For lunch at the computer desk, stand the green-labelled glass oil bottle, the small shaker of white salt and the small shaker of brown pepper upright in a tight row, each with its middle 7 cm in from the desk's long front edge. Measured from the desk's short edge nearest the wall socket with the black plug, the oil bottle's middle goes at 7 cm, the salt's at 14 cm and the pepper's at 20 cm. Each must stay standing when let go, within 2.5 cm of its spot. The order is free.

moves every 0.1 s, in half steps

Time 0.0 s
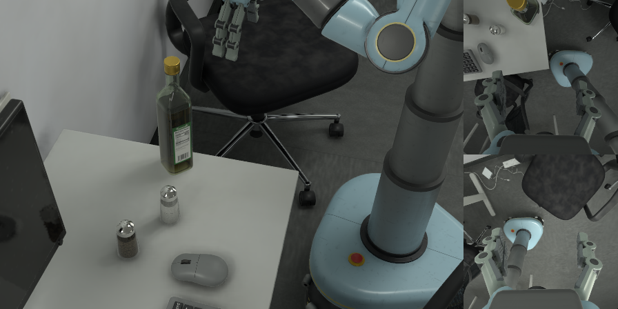C546 R531690676499600500540500591104e601660646 L505691519499600500540500592104e566658474

L500500500500500500471
L495502494501498502500
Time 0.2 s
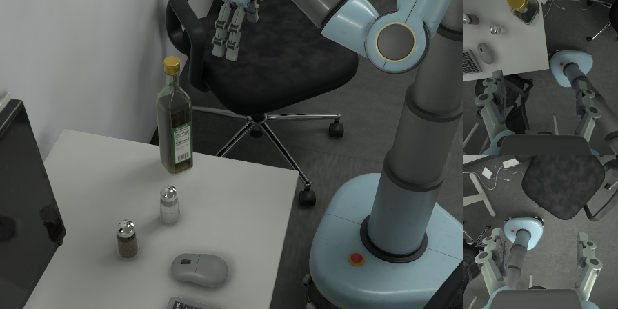C546 R531691676499600500540500591104e601660646 L505691519499600500540500592100e566658474

L487508482503492505500
R502498499 L474518464504486509500
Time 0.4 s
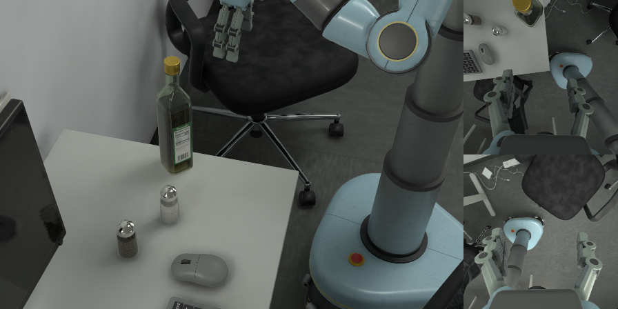C546 R531691677499600500540500591104e601660646 L503692516497600501537500593077e566657472

L460528448505480515500
L451532437507474519500
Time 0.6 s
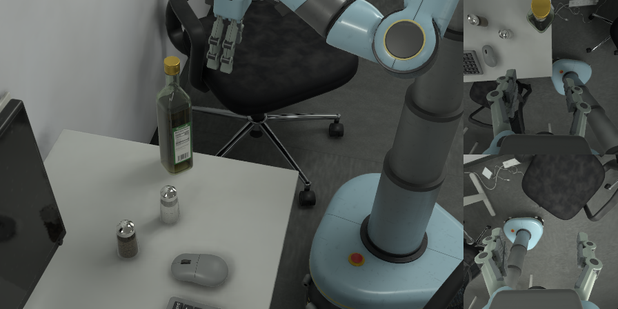C546 R531690676499600500540500591104e601660646 L498695511492600502530500595075e567652466

L446534432506472522500
L445532431505470524500
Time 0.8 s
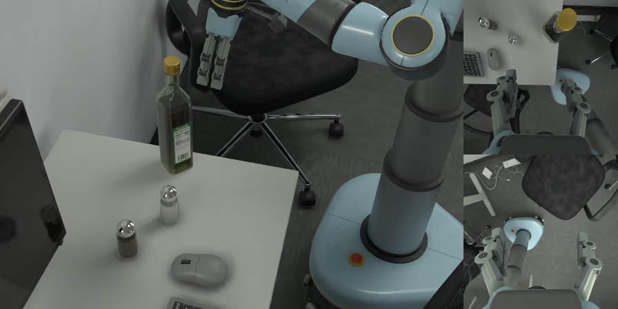C546 R531690676499600500540500591104e601660646 L494698505486599503523500597075e568647459

L445532431505470524500
L445532431503470525500
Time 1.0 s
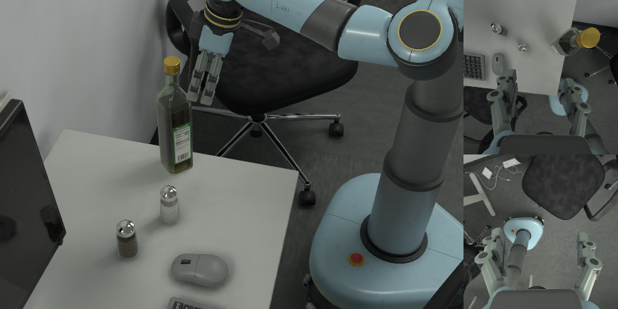C546 R532690676499600500540500591104e601660646 L487702497476597503510500599075e569643455

L445532431500470524500
L447534430500470524500
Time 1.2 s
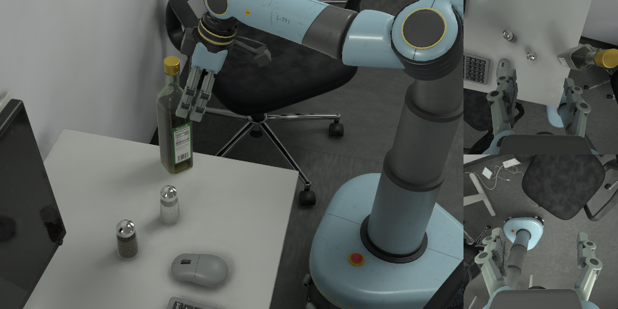C546 R532690676499600500540500591104e601660646 L483704491470595501502500600075e569641453

L445532431498470525500
L446534428498470523500
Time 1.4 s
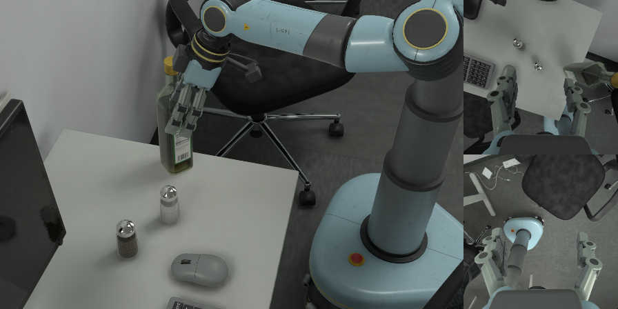C546 R531690676499600500540500591104e601660646 L476709483461592496489500599075e570641453

L446532428496470524500
L446532428496470524500
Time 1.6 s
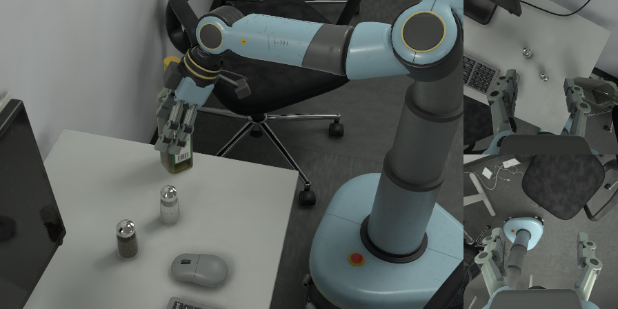C546 R531690676499600500540500591104e601660646 L471712475455589491479500598075e570643454

L448530432493472523500
L457526441493476519500
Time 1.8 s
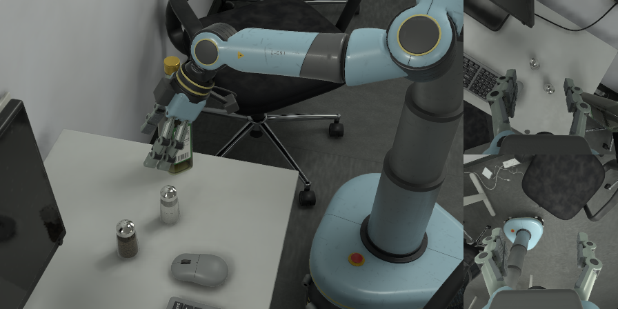C546 R531690676499600500540500591104e601660646 L466715468450585485470500596075e569646457

R500500500 L468520455495482513500
L481512474497488508500
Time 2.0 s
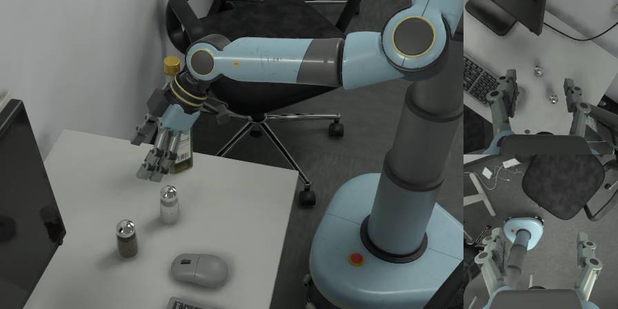C546 R531690676499600500540500591104e601660646 L463717464447583481465500594075e568648459

hold
hold
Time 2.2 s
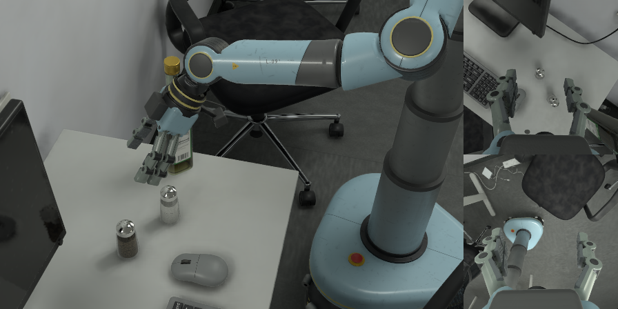C546 R531690676499600500540500591104e601660646 L462717463447582480464500593075e568648461

hold
hold
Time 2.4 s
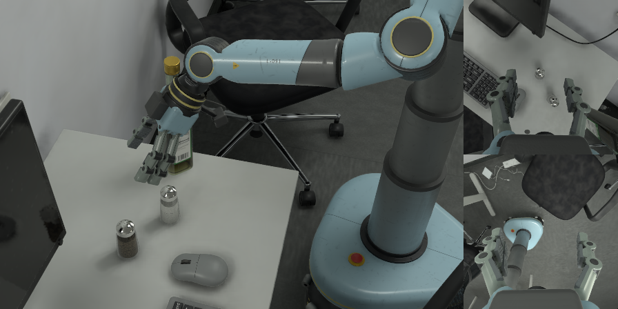C546 R531690676499600500540500591104e601660646 L462717463447582480464500593075e568648461

L500502500
R500508500e500508500 L500508500e500510500
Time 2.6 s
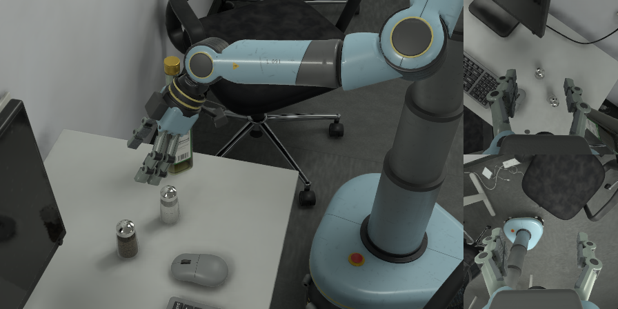C546 R531690676499600500540500591104e601660646 L462718463447582480464500593075e568649461

R500520500e500522500 L500520500e500522500
R502536499e500536500 L500534500e502536499
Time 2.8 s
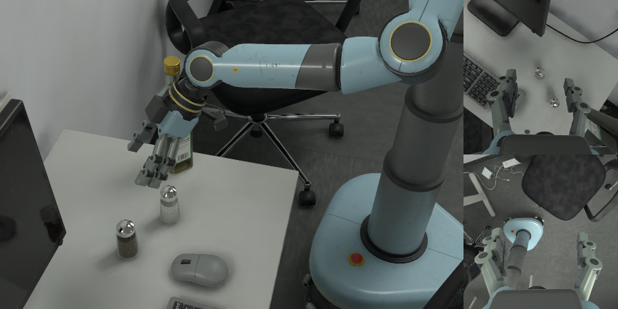C546 R531692676499600500540500591104e601662646 L462719463447582480464500593075e568651461

R502546499e502544499 L500546500e501544502
R500556500e504548498 L500556500e501552506
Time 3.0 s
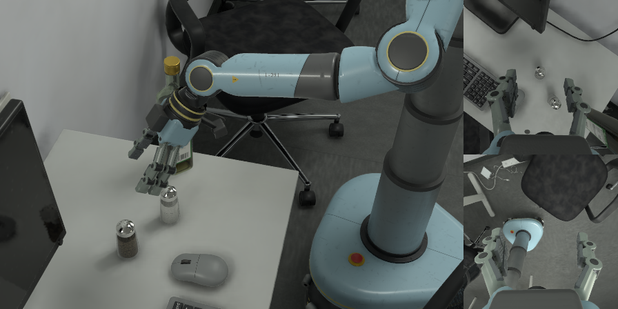C546 R531699676499600500540500591104e601667646 L462726463447582480464500593075e568655461

R500554500e502548499 L500554500e501550506
R501548502e502546499 L502548499e501546502
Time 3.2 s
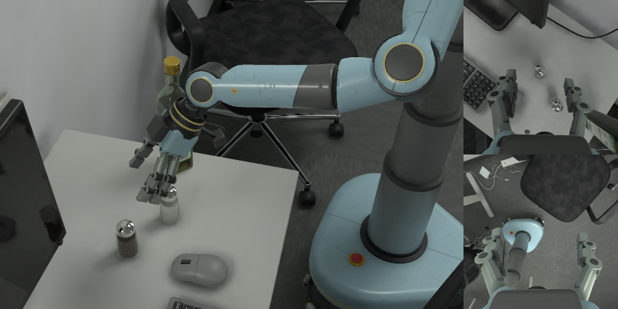C546 R531704676500600500540500591104e601671646 L462731463447582480464500593075e568660462

R501542502e500544500 L502542499e502542499
R502542499e500544500 L502542499e502542499
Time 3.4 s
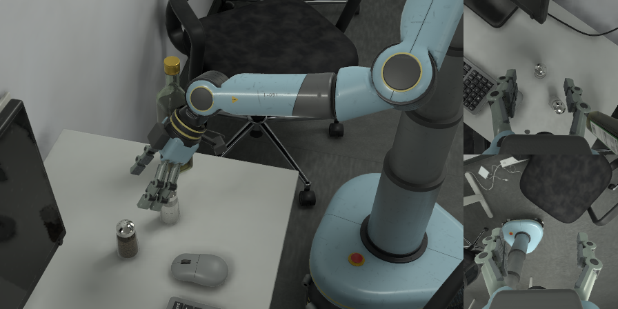C546 R531709676499600500540500591104e601676646 L462736463447582480464500593075e568665462

R502542499e500544500 L500542500e502544499
R500540500e500544500 L500540500e501542497
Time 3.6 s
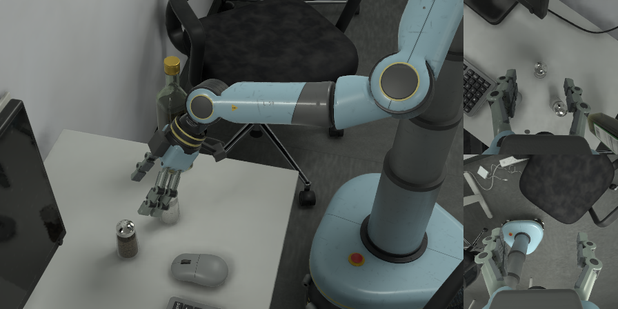C546 R531713676499600500540500591104e601680646 L462740463447582480464500593075e568669462

R500542500e500544500 L500542500e501542497
R500542500e500544500 L502540499e501542497
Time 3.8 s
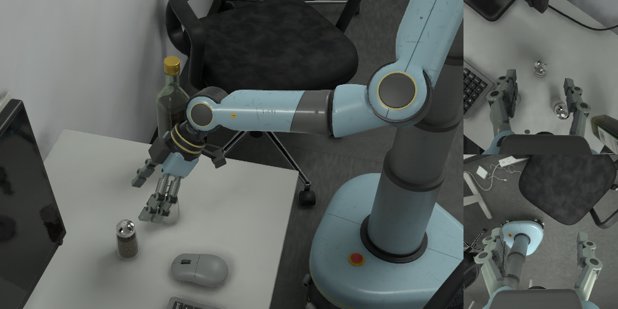C546 R531718676499600500540500591104e601685646 L462745463447582480464500593075e568674462

R502544499e500544500 L502542499e502544499
R500540500e500544500 L500540500e501542497
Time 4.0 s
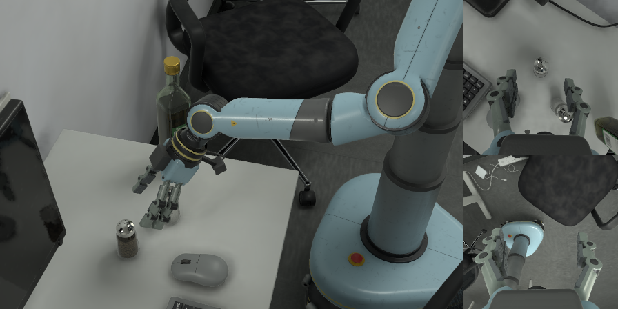C546 R531722676499600500540500591104e601689646 L462749463447582479464500593075e568678461

R500532500e496544502 L500532500e501538493
R500520500e496532502 L500518500e500526491
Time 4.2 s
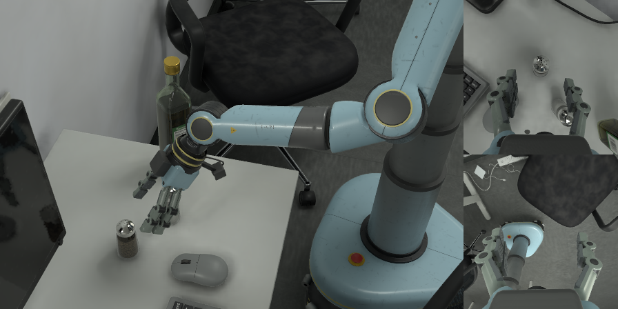C546 R531725676499600500540500591104e601694646 L462752463447582479464500593075e568682461

hold
R501498502
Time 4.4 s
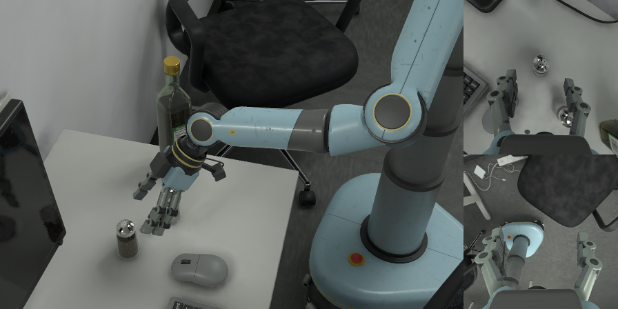C546 R531725676499600500540500591104e600696646 L462752463447582479464500593075e568683460

hold
hold
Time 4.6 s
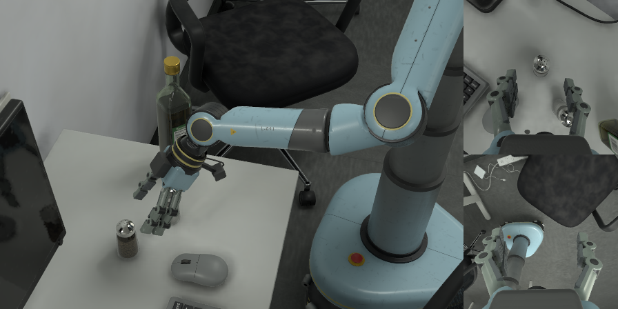C546 R531725677499600500540500591104e600696646 L462752463447582480464500593075e568683460

hold
L491512500
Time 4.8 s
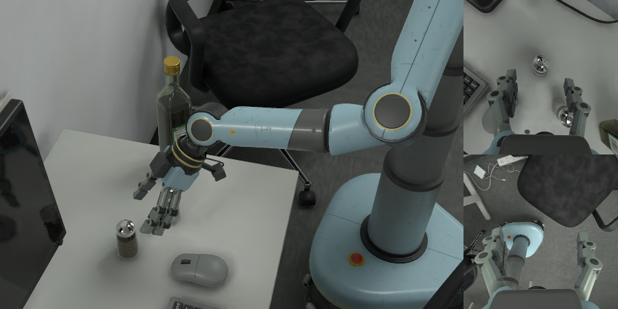C546 R531725676499600500540500591104e600696646 L462752463447582480464500593075e568683460

L480526496
L467546491498500501500
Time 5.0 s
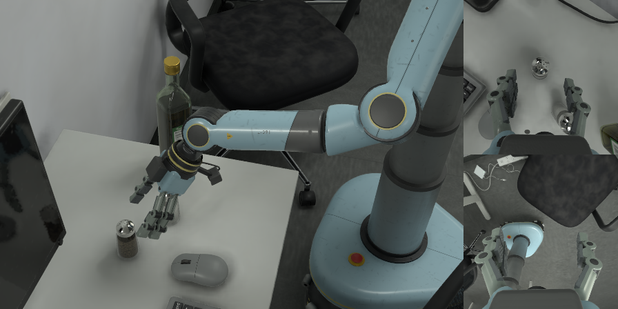C546 R531725677499600500540500591104e600696646 L460756463447582480464500593075e566685463

L456558487
L459560488
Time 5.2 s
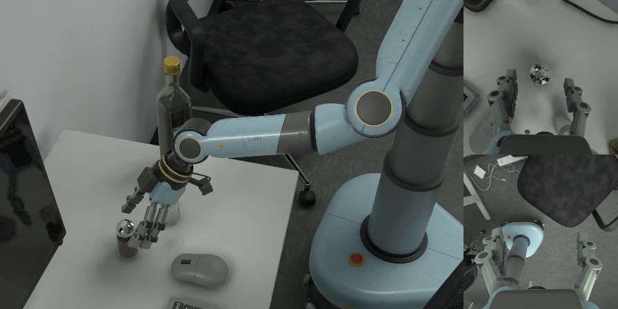C546 R531725677499600500540500591104e600696646 L456761461447582479464500593075e562688469

L466550489501500502485
L478534491
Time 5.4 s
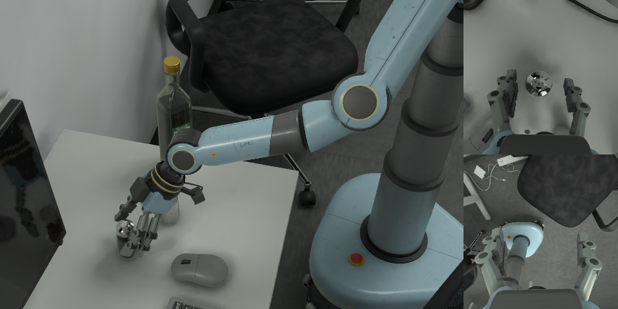C546 R531725677499600500540500591104e600696646 L452767460446582480464500593071e557689475

L486522493500500500464
L492512497
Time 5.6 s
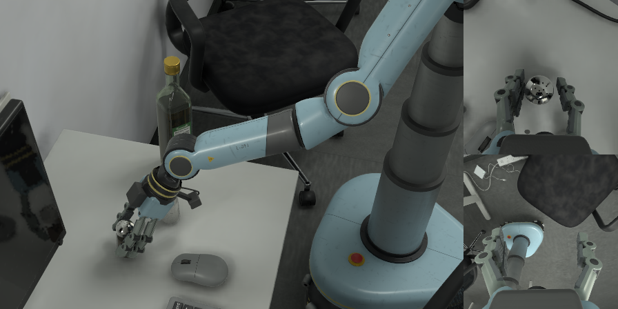C546 R531725676499600500540500591104e600696646 L451769460447582480464500593047e554689478

R500500500
hold
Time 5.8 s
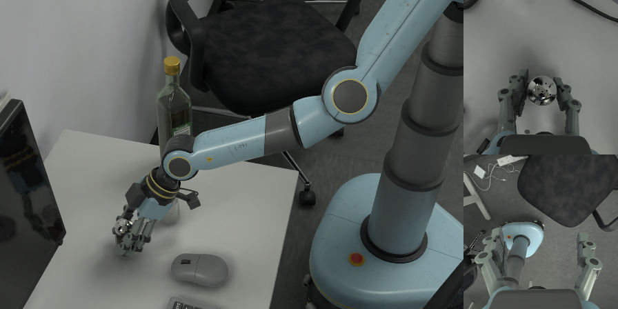C546 R531726677499600500540500591104e600696646 L450769460447582479464500593042e553689479

L502498499
L504486500
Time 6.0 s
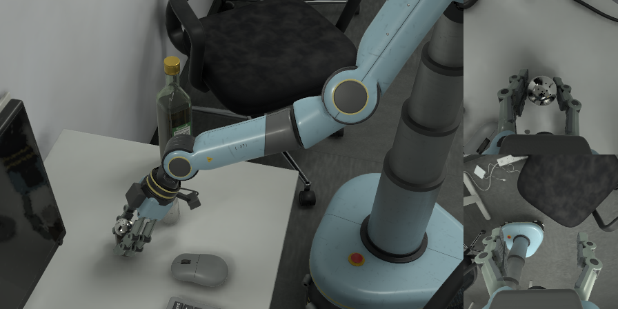C546 R531726676499600500540500591104e600696646 L451769460447582479464500593042e553689479

L509470500
L522452501498498501500
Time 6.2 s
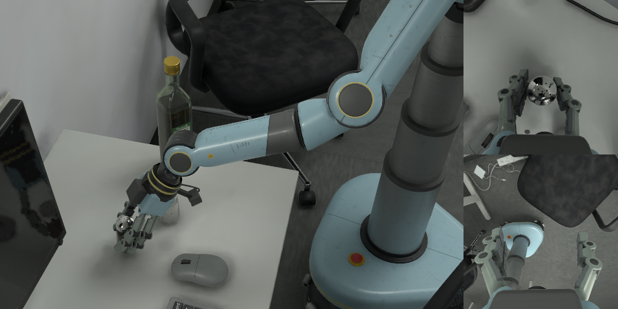C546 R531726676499600500540500591104e600696646 L452766460447582479464500593042e555689477

L543446502
L565448507500496500500
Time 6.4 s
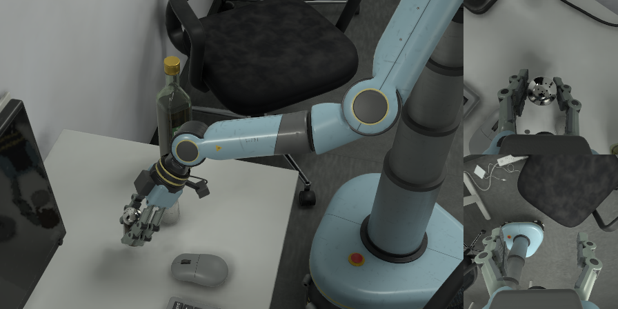C546 R531726676499600500540500591104e600696646 L456760460446581478463501593042e560688471

L580458511502494499500
L588472514500494500500
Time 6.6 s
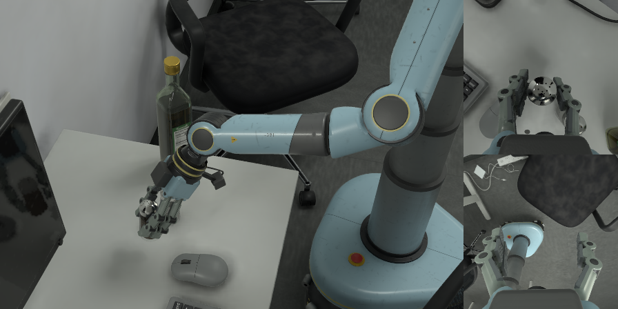C546 R531726676499600500540500591104e600696646 L465756461447582477460500592042e568686463

L591484515500496500500
L592494517500496500500
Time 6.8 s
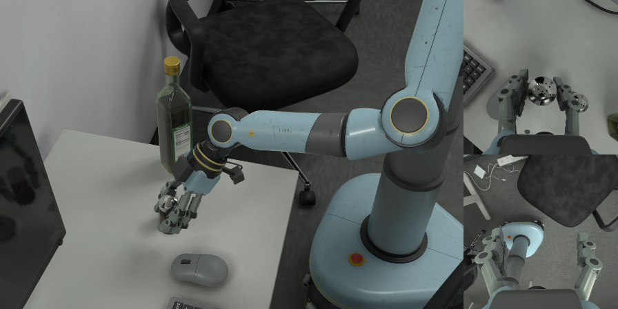C546 R531726676499600500540500591104e600696647 L474755463447581476459500591042e574682456

L593498518502496499500
L594504518502496499500
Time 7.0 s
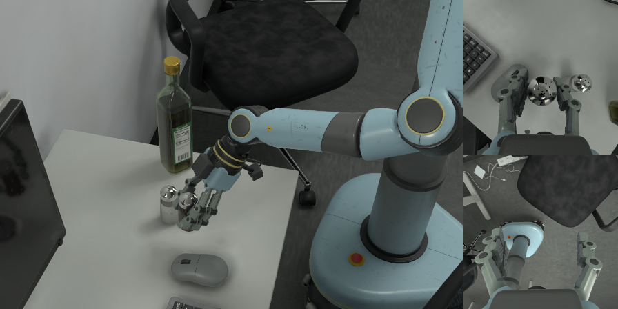C546 R531726676499600500540500591104e600696647 L483755465447581476458500591042e580678451

L594510518500496500500
L592518517
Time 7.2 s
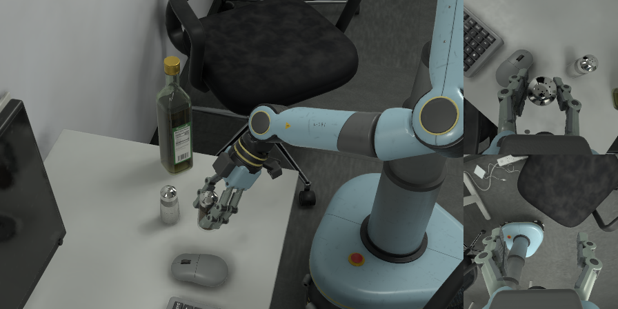C546 R531726676499600500540500591104e600696646 L493756467447581475457500590042e585675448

L588522518
L584526518499498498500
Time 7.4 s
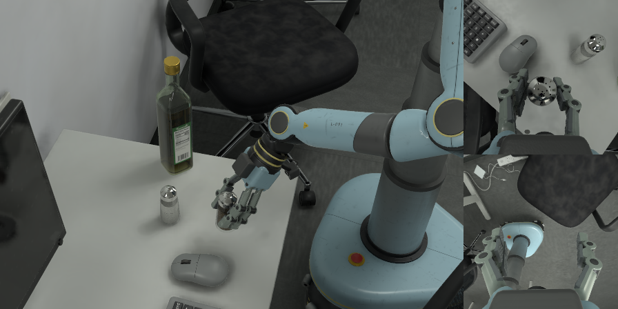C546 R531726676499600500540500591104e600696646 L502758469447581475457500590042e590674447

L577530517
L557532513
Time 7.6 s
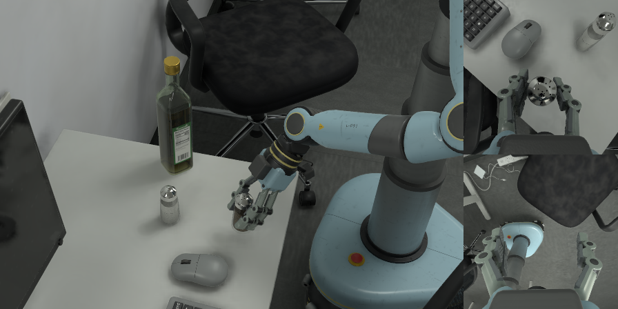C546 R531726676499600500540500591104e600696646 L509762471448582474456501590042e596676447

L535528508
L515518504502500499500
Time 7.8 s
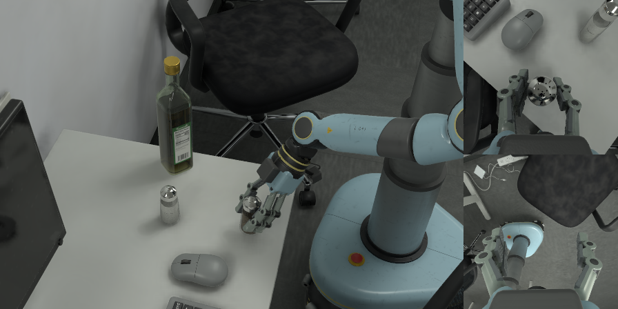C546 R531725676499600500540500591104e600696646 L512764471448582474456501590042e600678449

hold
L500500500
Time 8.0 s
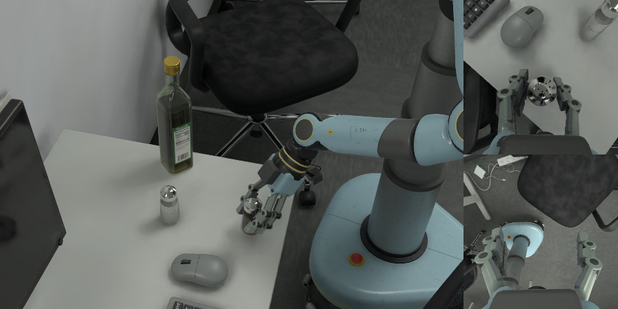C546 R531726676499600500540500591104e600696646 L512765471448582475456500590042e600679450

hold
hold
L500504500
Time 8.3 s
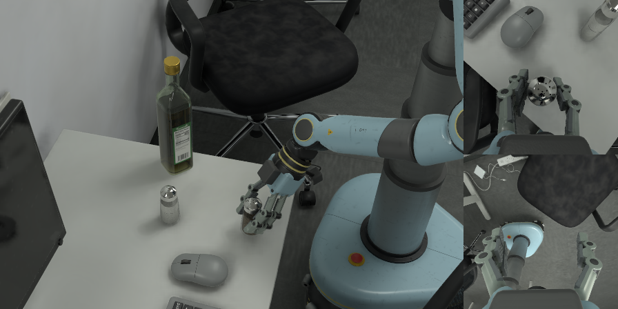C546 R531726676499600500540500591104e600696646 L512765471448582475456500590042e600678450

L500512500
L500518500
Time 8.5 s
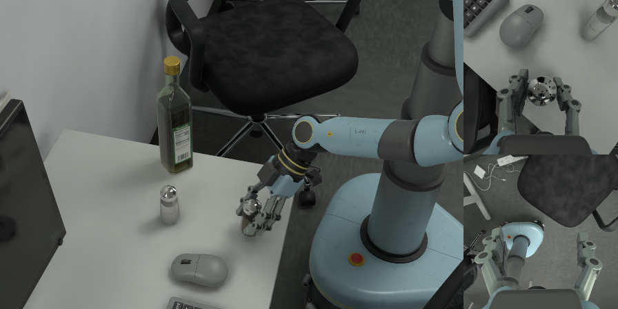C546 R531726676499600500540500591104e600696646 L512767471448582475456500590042e600680450

L501522502
L502518499
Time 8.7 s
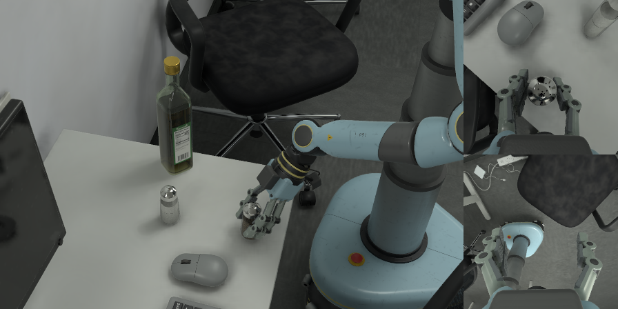C546 R531726676499600500540500591104e600696646 L512769471448582475456500590042e601682452

L501512502500500500520
L500506500
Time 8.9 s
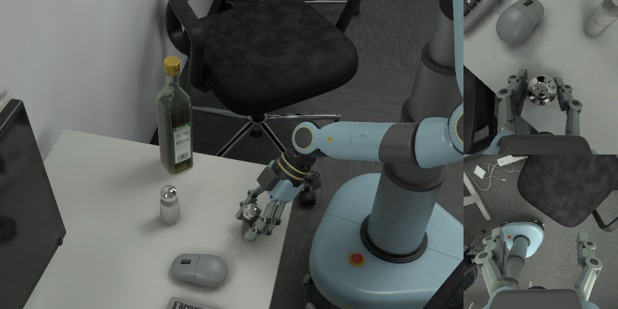C546 R531726676499600500540500591104e600696646 L512770471448582475456500590050e602683453

hold
hold
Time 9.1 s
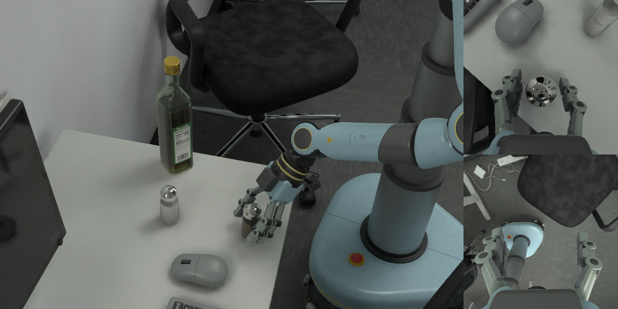C546 R531726676499600500540500591104e600696646 L512770471448582475456500590062e602683454

hold
hold
L510486502500500500513
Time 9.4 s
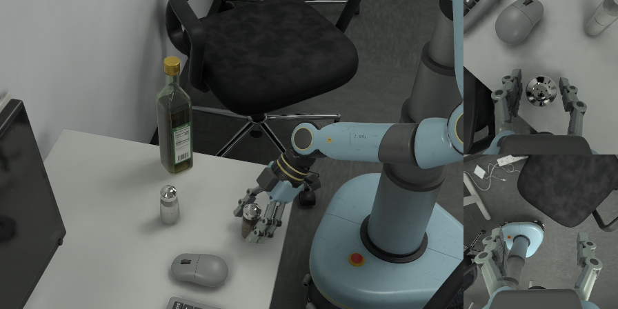C546 R531726676499600500540500591104e600696646 L512770471448582475456500590062e602683454

L516468506
L522442509500498500500
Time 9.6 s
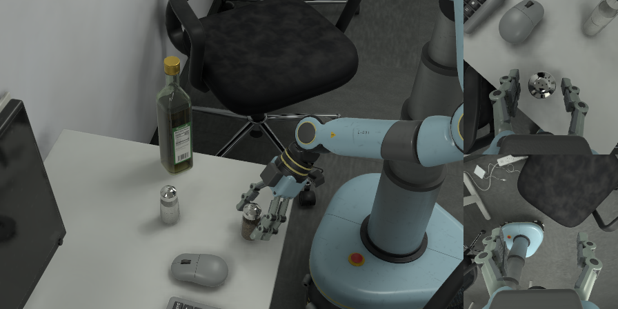C546 R531726676499600500540500591104e600696646 L513767472448582475456500590068e602681451

L517424512500496500500
L492416515500494500500
